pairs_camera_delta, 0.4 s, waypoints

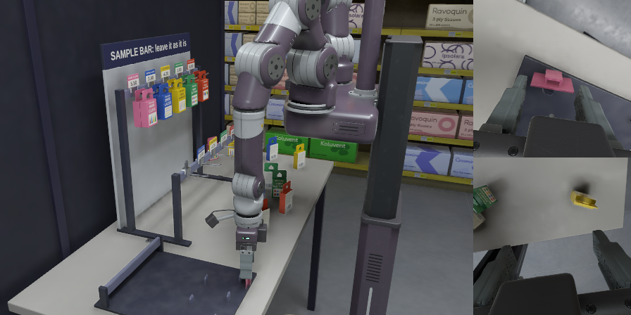R 236 -193 1688, -1 94 35, 36 -32 88, 94. L 27 271 1066, 0 94 35, -11 35 -93, 59. Base. Camera 1480, 1 -94 -35

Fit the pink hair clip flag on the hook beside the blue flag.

R: position x=-1 y=+0 z=+0 rotation rx=+0.0 ry=+0.0 rz=+0.0 | L: position x=-1 y=+12 z=+3 rotation rx=-0.1 ry=+0.0 rz=+0.0 grip=+1 | base forward=+0 left=+0 turn_left=+0.0
